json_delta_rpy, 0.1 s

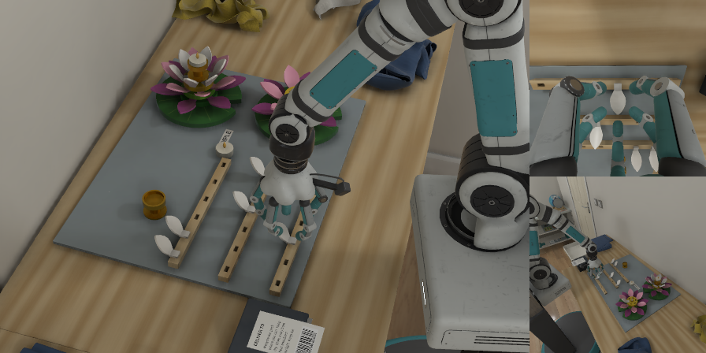R 389 -92 81, 0 0 -100, 94 34 0, 53, tips 0 -41 147, 39 -13 146, 16 21 147, -21 30 147, -25 -8 147. Base. Camera 429 962 1246, 0 -71 -71, -100 -3 3

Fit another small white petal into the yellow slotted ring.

{"arm": {"position": {"x": -0.2, "y": 0.2, "z": -3.3}}}
